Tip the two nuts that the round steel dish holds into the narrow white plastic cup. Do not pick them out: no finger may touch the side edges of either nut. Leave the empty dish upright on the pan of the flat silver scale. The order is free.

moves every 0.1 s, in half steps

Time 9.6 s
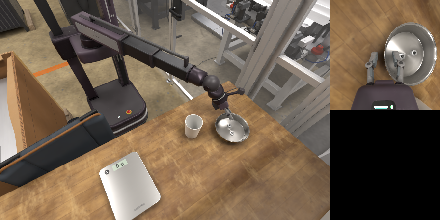C554 R579667363556576467486469406033e532630395

hold
R500500498500500500466
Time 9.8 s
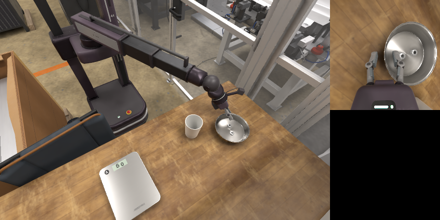C554 R579667363556576467487469406033e532630395

hold
hold
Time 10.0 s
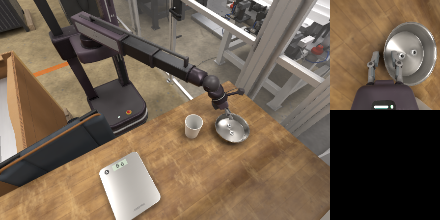C554 R579667363556576467487469406022e532630395

hold
hold
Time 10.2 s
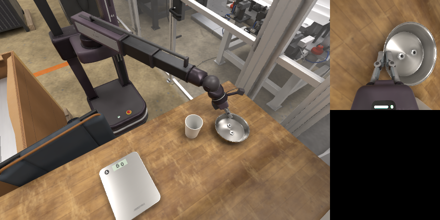C554 R579667363556576467487469406003e532630395

R500500502
hold
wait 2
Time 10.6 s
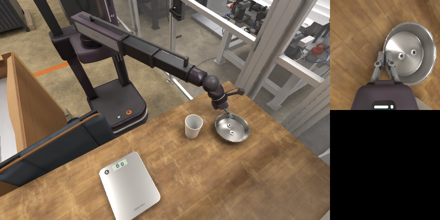C554 R579667363556576467486469406002e532630395

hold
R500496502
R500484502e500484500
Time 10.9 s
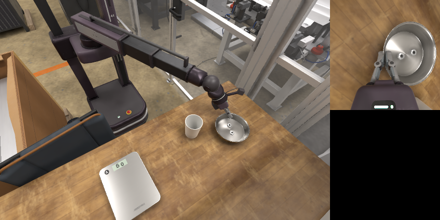C554 R579667363556576467486469406002e532630395

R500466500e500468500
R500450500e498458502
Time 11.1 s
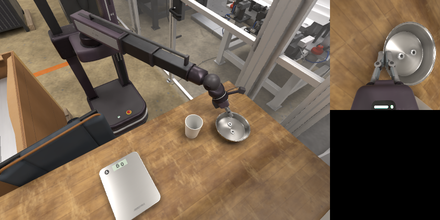C554 R579664363556576468487470406002e532626395

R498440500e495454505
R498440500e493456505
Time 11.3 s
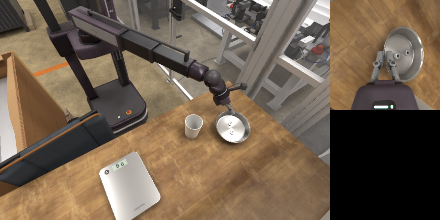C554 R579658363557575467486469406007e532621395

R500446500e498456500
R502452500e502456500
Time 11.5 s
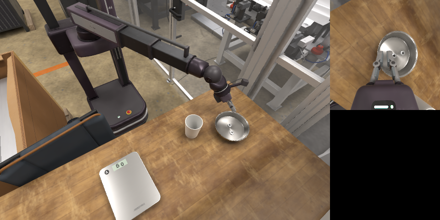C554 R579653363557575466486468406007e531616395

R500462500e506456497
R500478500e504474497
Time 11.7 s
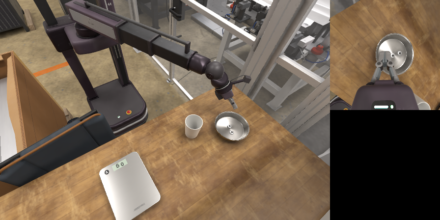C554 R579648363556576467486469406000e532611395

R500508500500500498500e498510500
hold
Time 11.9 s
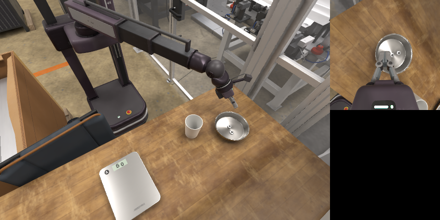C554 R579648363556576467486469406000e532611395

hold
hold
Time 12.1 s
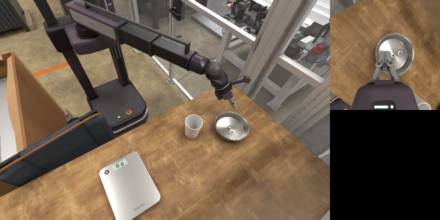C554 R579650363557575467486469406000e531613395

hold
R501500504500500500536
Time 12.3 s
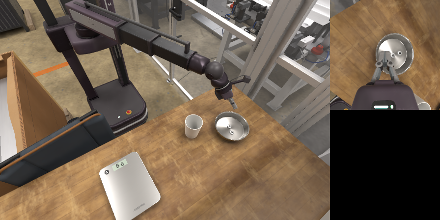C554 R579649363557575467486469406000e531613395

R501500506
R501500508
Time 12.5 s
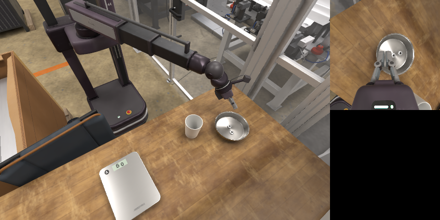C554 R579649364557575467486469406007e532613396

R501500508
hold
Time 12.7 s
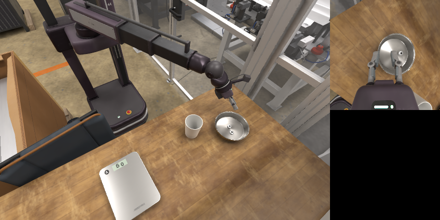C554 R579649365557575467486469406033e532613397

hold
hold
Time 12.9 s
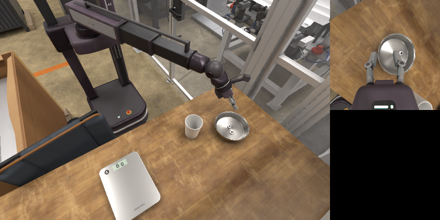C554 R579649365557575467486469406036e532613397

R500504500
R500516500e500518500
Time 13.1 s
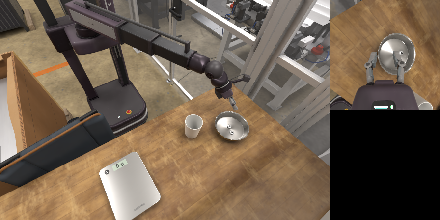C554 R579650365557575467486469406036e532613397

R500534500e502532500
R500548500e504542499
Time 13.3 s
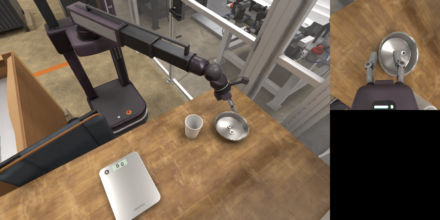C554 R579654365557575467486469406036e532616397

R500556500e506546497
R500556500e506544497
